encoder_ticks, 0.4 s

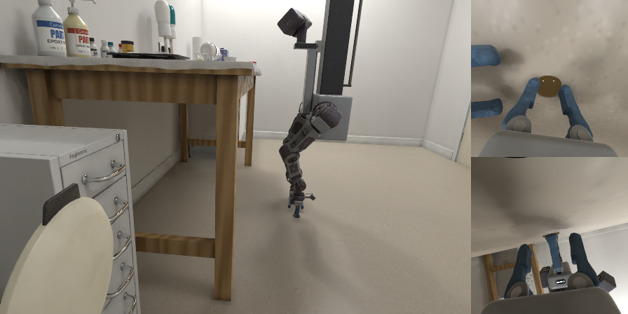R joints 28 14 19 51 -54 -6 60, 98 -64 27, 1 84 -55, -100 2 0, 60. L joints 41 -15 38 66 40 30 -2, 99 10 15, 0 0 -100, 2 100 0, 31. Torso joints 12. Base. Camera 342 1509 765, 8 -96 -28, -100 -9 3
2364,2207,2259,2634,1433,1974,2733,60,2516,1883,2480,2797,2501,2389,2027,31,12,0,0,2048

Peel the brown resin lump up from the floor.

2365,2207,2258,2635,1433,1975,2732,60,2518,1885,2478,2803,2495,2393,2028,46,12,0,0,2048
